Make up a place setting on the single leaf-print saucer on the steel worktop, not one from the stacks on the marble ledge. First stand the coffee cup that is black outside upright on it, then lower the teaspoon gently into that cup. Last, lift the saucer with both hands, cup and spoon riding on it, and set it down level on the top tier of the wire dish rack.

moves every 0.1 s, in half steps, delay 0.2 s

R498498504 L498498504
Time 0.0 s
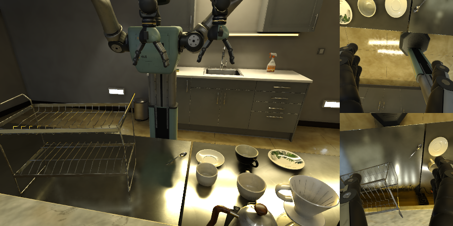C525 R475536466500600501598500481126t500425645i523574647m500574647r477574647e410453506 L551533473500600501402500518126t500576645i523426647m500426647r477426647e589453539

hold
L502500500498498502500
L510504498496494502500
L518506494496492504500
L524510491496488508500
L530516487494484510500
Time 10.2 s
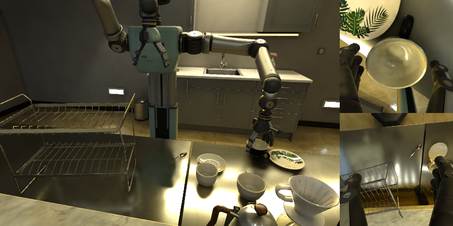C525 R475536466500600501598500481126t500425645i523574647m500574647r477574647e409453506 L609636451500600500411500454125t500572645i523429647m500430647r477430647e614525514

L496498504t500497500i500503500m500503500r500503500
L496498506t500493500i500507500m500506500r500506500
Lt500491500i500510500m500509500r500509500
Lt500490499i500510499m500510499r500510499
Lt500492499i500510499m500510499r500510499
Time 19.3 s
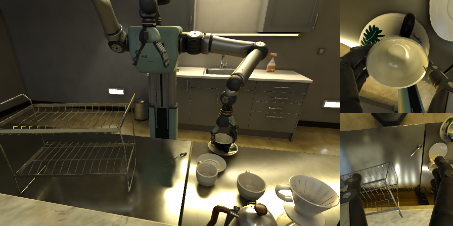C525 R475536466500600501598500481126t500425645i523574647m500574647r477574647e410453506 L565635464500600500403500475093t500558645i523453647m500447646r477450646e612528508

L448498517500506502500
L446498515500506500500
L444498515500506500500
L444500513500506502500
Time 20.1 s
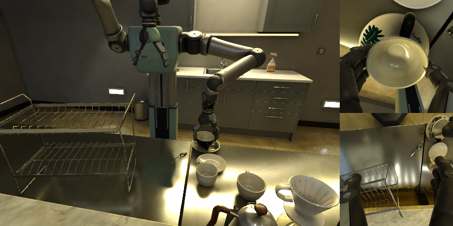C525 R475536466500600501598500481126t500425645i523574647m500574647r477574647e410453506 L542635470500600500401500485093t500558645i523453647m500447646r477450646e605536496

L444498511500504502500
L444498511500506502500
L444498511500506500500
L444500509500506500500
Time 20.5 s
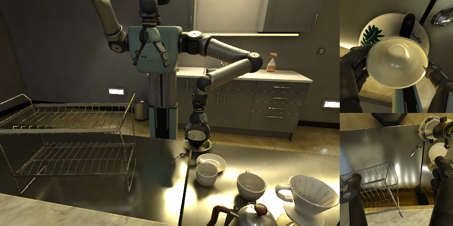C525 R475536466500600501598500481126t500425645i523574647m500574647r477574647e410453506 L531635472499600500401499488093t500558645i523453647m500447646r477450646e598540489

L440498509500506500500
L436498508500508500500
L434498506500508502500
L434498502500506502500
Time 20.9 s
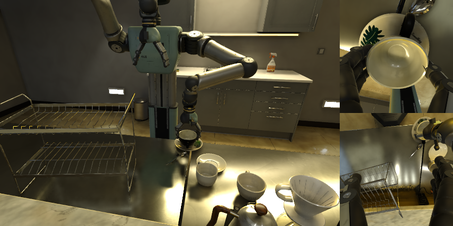C525 R475536466500600501598500481126t500425645i523574647m500574647r477574647e410453506 L519635473500600500400500493093t500558645i523453647m500447646r477450646e587545480

L432498500500506500500
L434498496498508500500
L434498494498508502500
L436498492500506500500
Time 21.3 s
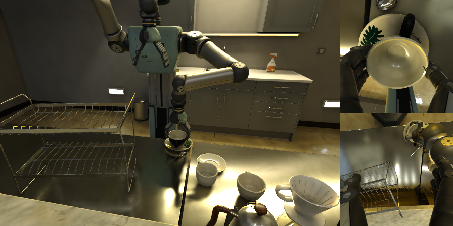C525 R475536466500600501598500481126t500425645i523574647m500574647r477574647e410453506 L505635472500600500400500499093t500558645i523453647m500447646r477450646e574549472

L436500490500506500500
L438500486500508502500
L440498483500508502500t500484501i500506499m500512501
L438498482500508500500
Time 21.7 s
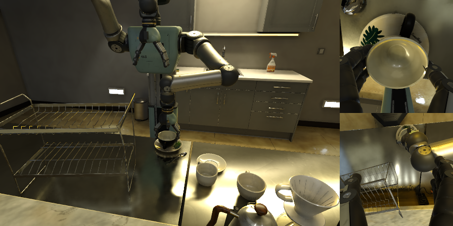C525 R475536466500600501598500481126t500425645i523574647m500574647r477574647e410453506 L490635469499600500400499505093t500558645i523453647m500447646r477450646e561551466

L442498481500506500500
L450498481500506500500
L460500483
L468500487498504502500
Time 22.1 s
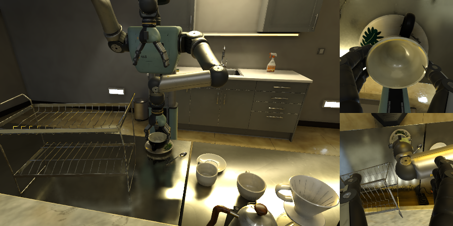C525 R475536466500600501598500481126t500425645i523574647m500574647r477574647e410453506 L479635465500600501400500509093t500557645i523453646m500447646r477449646e549550462

L480498492
L488498496
L490500498
hold
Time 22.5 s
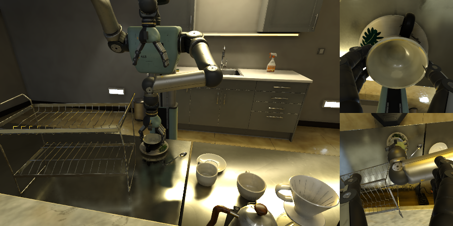C525 R475536466500600501598500481126t500425645i523574647m500574647r477574647e410453506 L474635462500600500401500511093t500557645i523453646m500447646r477449646e544550461

hold
hold
R478500509500508496500t500502500i500498500m500498500r500498500 L498498502e500488496
R454502517500518490500t500506500i500494500m500494500r500494500 Le500484494
R429504524500526484500t500509500i500491500m500491500r500491500 L502498500500502500500e504482494
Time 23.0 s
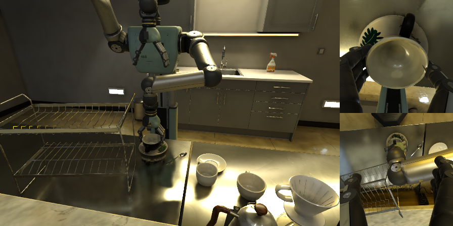C525 R474536466500600501598500480126t500425645i523574647m500574647r477574647e407453506 L474635462500600500401500511093t500557645i523453646m500447646r477449646e544549461

R411508528502534482500t500504500i500496500m500496500r500496500 L508496502e510484496
R403508532502538480500t500503499i500496499m500496499r500496499 Le508490498
R403510534502540480500 L502498504t500488501i500505500m500510500r500508500
R405516534503542478500t500502500i500498500m500498500r500498500 Lt500496500i500502500m500503500r500503500
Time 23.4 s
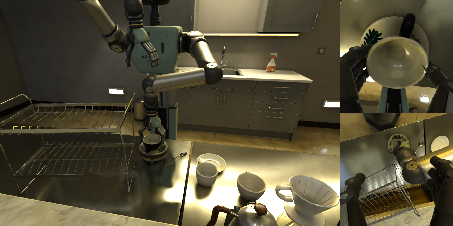C525 R459538471512599500591489459116t500432645i523566647m500566647r477566647e380460510 L475635461500600500401500512093t500557645i523453646m500447646r477449646e545546460

R411526530505542476500i500499500m500499500r500499500e376570563 Lt500501500i500499500m500499500r500499500
R423540524505540476500t500502500i500500501m500500501r500500501e392576567
R432556520507540474500i500501500m500501500r500501500e404588566 Li500499500m500499500r500499500
R448574511511540472500t500501500i500501500m500501500r500501500 Lt500501500i500499500m500499500r500499500
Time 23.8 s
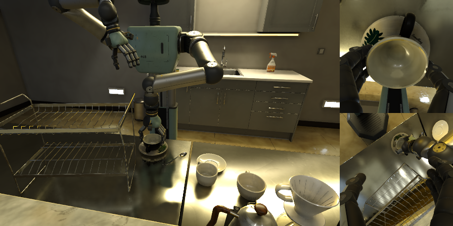C525 R439543477529596496570476433112t500433645i523563647m500563647r477563647e352475523 L475635462500600500401500512096t500559644i523452646m500445646r477448646e545546460

R466586505511538472500i500500499m500500499r500500499 Lt500502500i500497500m500497500r500497500
R484596498511532472500 Lt500505500i500491500m500494500r500492500
R498598494511528472500 Lt500508500i500487500m500491500r500490500
R504600492511528474500e480568518 Lt500508500i500488500m500490500r500489500
